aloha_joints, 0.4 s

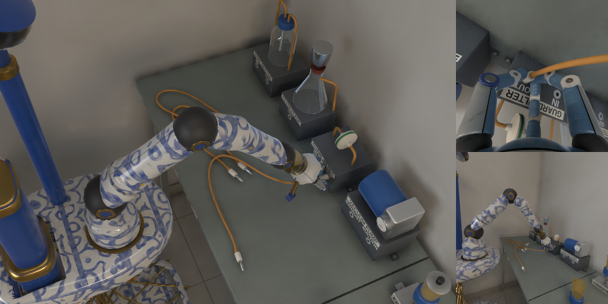R joints 19 36 13 105 -14 2 -90, 667 -74 57, 61 0 -79, -3 100 -3, 11, tips 0 -17 145, 9 8 143, -6 10 142. Torso joints 516. Base. Camera 9 -750 1440, 26 51 -82, 91 -40 4
[0.334, 0.626, 0.222, 1.832, -0.245, 0.043, -1.569, 0.08, 0.000, -0.017, 0.145, 0.009, 0.008, 0.143, -0.006, 0.010, 0.142, 0.516, 0.000, 0.000, 0.000]

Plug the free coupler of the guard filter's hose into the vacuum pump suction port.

[0.373, 0.554, 0.256, 1.895, -0.245, 0.058, -1.568, 0.28, 0.000, -0.027, 0.146, 0.024, 0.014, 0.147, -0.024, 0.013, 0.147, 0.516, 0.000, 0.000, 0.000]
